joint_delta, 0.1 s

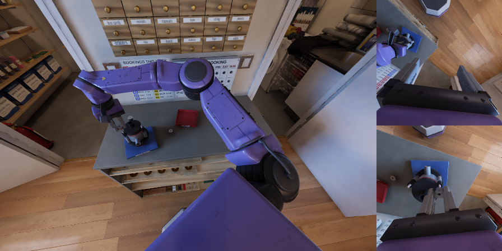R joints 114 11 64 67 90 97 -156, 580 -41 194, 0 1 -100, 9 100 1, 23. L joints 152 -1 14 48 43 -132 60, 540 171 484, 0 0 -100, 0 100 0, 94. Torso joints 780. Base. Head -40 50. Camera 109 -49 631, 49 -41 -77, -64 -77 0

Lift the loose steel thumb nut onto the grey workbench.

R530552487519499528711477 L499498501497502498502500 B500500500 E500500
